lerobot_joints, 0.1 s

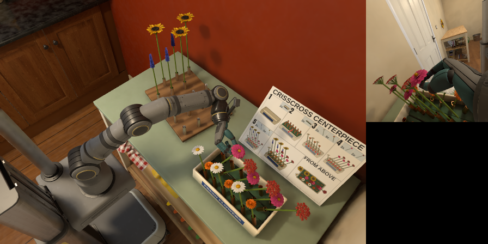R joints 22 48 7 54 108 -104 5, 460 -354 259, 4 -92 -38, -100 -4 -2, 0, tips 13 31 104, 14 46 105, 6 37 57. Torso joints 541. Base. Camera 51 -544 1017, 39 43 -81, 74 -68 -1
{"j1.pos": 22.5, "j2.pos": 48.0, "j3.pos": 6.7, "j4.pos": 54.2, "j5.pos": 107.8, "j6.pos": -104.4, "j7.pos": 5.0, "grip.pos": 0, "thumb_x.pos": 12.8, "thumb_y.pos": 30.9, "thumb_z.pos": 103.8, "index_x.pos": 14.1, "index_y.pos": 46.2, "index_z.pos": 105.2, "middle_x.pos": 5.6, "middle_y.pos": 36.9, "middle_z.pos": 57.5, "t1.pos": 540.7, "forward.pos": 0.0, "left.pos": 0.0, "turn_left.pos": 0.0}

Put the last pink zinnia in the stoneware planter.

{"j1.pos": 20.0, "j2.pos": 48.8, "j3.pos": 6.2, "j4.pos": 55.5, "j5.pos": 107.7, "j6.pos": -107.9, "j7.pos": 10.4, "grip.pos": 0, "thumb_x.pos": 13.0, "thumb_y.pos": 33.8, "thumb_z.pos": 102.9, "index_x.pos": 14.3, "index_y.pos": 43.0, "index_z.pos": 103.6, "middle_x.pos": 5.6, "middle_y.pos": 36.9, "middle_z.pos": 57.9, "t1.pos": 540.7, "forward.pos": 0.0, "left.pos": 0.0, "turn_left.pos": 0.0}
